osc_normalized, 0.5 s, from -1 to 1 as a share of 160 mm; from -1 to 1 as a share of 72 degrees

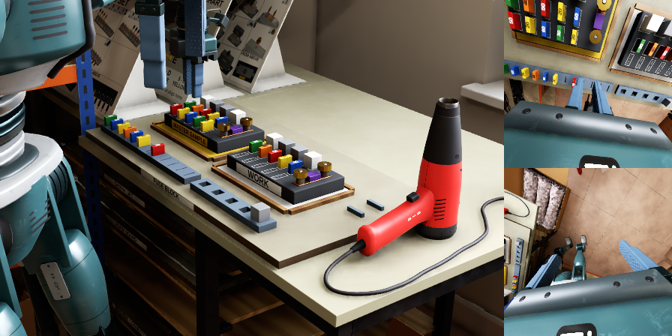R 405 -300 1249, 0 0 -100, 0 -100 0, 110. L 151 477 949, -1 -1 -100, 78 -63 0, 18. Base. Camera 701 -1093 1491, -24 89 -40, 96 26 1

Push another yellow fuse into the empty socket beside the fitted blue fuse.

[0.000, 0.000, 0.000, 0.000, 0.000, 0.000, -1.00, -0.625, 0.015, -0.267, 0.000, 0.000, 0.000, 0.68, 0.000, 0.000, 0.000]
